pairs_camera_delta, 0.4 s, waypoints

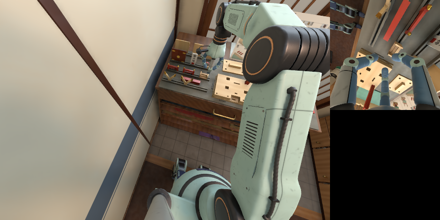R 251 -234 671, 3 52 85, 33 -81 48, 37, tips 0 -26 146, 23 13 146, -23 13 147. Base. Camera 641, 0 -42 -91

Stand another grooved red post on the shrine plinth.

position x=-106 y=+1 z=+55 rotation rx=-3.0 ry=+1.3 rz=-2.9 grip=+1 thumb thumb_x=+0 thumb_y=-1 thumb_z=+0 index index_x=+0 index_y=+1 index_z=+0 middle middle_x=+0 middle_y=+0 middle_z=+0 | base forward=+0 left=+0 turn_left=+0.0
